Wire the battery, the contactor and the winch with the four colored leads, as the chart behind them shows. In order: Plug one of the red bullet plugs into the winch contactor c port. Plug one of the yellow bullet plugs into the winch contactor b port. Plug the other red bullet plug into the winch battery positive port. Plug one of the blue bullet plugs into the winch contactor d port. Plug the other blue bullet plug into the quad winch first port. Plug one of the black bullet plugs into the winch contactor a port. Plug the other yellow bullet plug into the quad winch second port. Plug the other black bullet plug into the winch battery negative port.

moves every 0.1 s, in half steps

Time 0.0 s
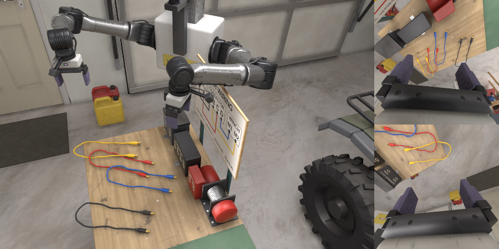C542 R392667496504600496400504497094e372637576 L495668447497600498462497408094e568643480

hold
R500496500 L500496500
R500486500e500486500 L500486500e500486500
R500472500e500472500 L500474500e500472500
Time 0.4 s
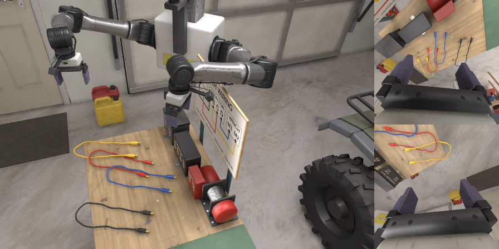C542 R392665496504600496400504497094e372636576 L495666447497600498462497408094e568642480

R500460500e500462500 L500462500e500462500
R500452500e502458499 L500452500e498458501
R500452500e502456499 L500450500e498456501
R500458500e500458500 L500458500e500458500
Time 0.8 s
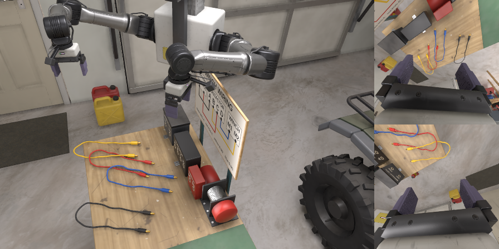C542 R392655496504600496400504497094e372627575 L495656447497600498462497408094e568633480

R500458500e500458500 L500458500e500458500
R500458500e500458500 L500458500e500458500
R500458500e500458500 L500458500e500458500
R500460500e500458500 L500460500e500460500
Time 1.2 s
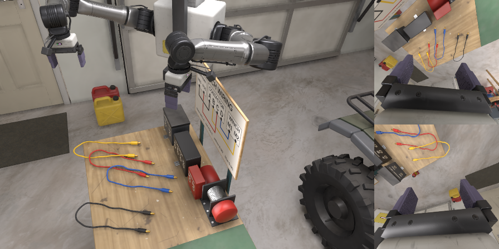C542 R392647496504600496400504497094e372618575 L495648447497600498462497408094e568624480

R500462500e500460500 L500462500e500460500
R500460500e500460500 L500460500e500460500
R500460500e500460500 L500460500e500460500
R500460500e500460500 L500460500e500460500
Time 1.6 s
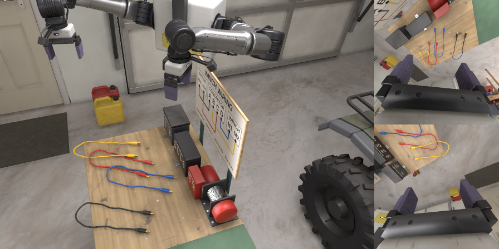C542 R392637496504600496400504497094e372609576 L495638447497600498462497408094e568615480

R500462500e500462500 L500462500e500462500
R500468500e499464498 L500466500e502464499
R500478500e497470500 L500478500e503470497
hold
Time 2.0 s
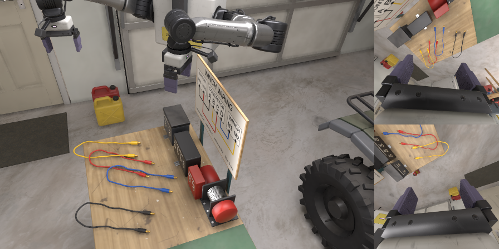C542 R392631496504600496400504497094e372601576 L495632447497600498462497408094e568607480

R500500500
hold
hold
hold
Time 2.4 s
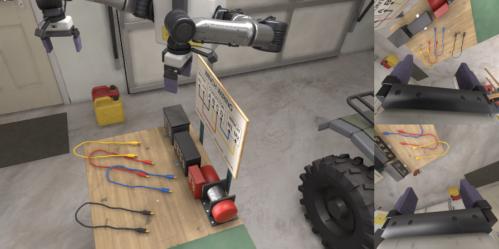C542 R392631496504600496400504497094e372601576 L495632447497600498462497408094e569607480

B500500501
B501499506
B503497514
B506494525
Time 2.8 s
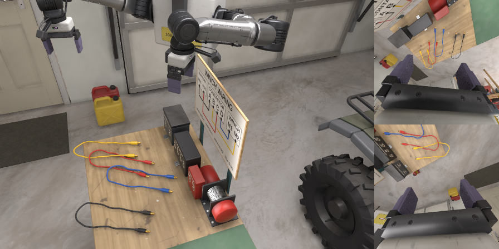C542 R394631492504600496400504494094e372601573 L498632447497600498465497406094e570607481

B508491535
B509489543
B511487551
B512485559
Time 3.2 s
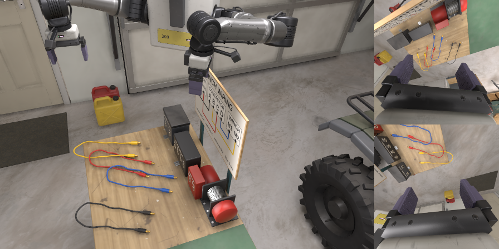C542 R404631476504600497402504480094e371601554 L514632445497600498478497402094e579607488

B513482566
B513480571
B513478574
B512476577
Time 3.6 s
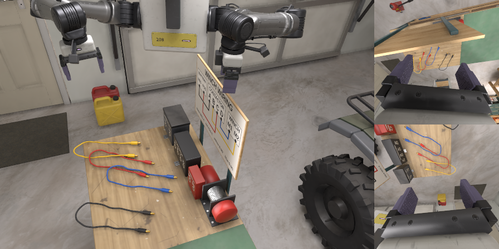C542 R423631455505600498409504459094e374601524 L537632449497600497500497400094e591607505

B511474579
B510473580
B508473580
B506474577
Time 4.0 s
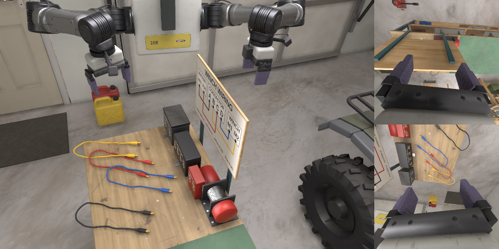C542 R448631439505600499421504438094e383601495 L559632461498600497524497403094e599607528

B504475574
B503477570
L500500500 B501479564
B499481557
